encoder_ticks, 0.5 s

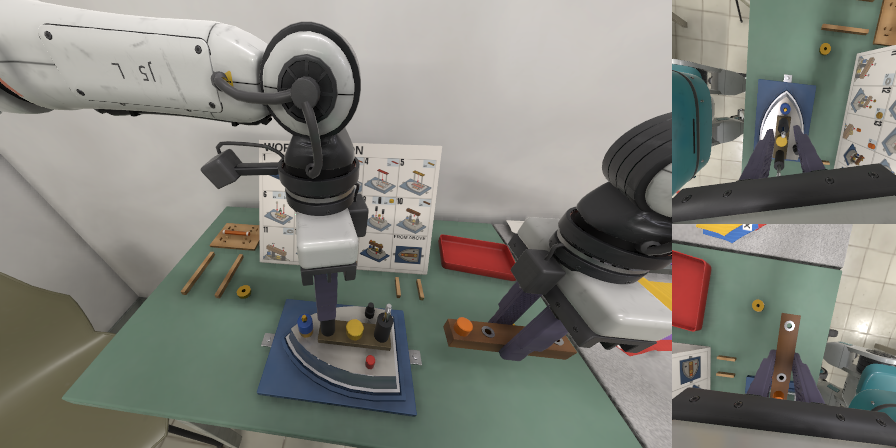R joints 102 57 -83 130 -74 99 -16, 328 -211 120, 0 0 -100, -100 -1 0, 29. L joints 120 23 -95 113 -62 86 13, 334 48 164, 0 1 -100, 96 27 0, 36. Torso joints 264. Base. Camera 155 10 444, 77 9 -63, 12 -99 0
3207,2696,1102,3527,1205,3171,1867,29,3417,2313,964,3335,1348,3030,2196,36,264,0,0,2048

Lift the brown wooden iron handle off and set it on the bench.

3128,2729,1018,3562,1072,3085,1852,0,3380,2310,957,3357,1306,3008,2046,36,264,0,0,2048
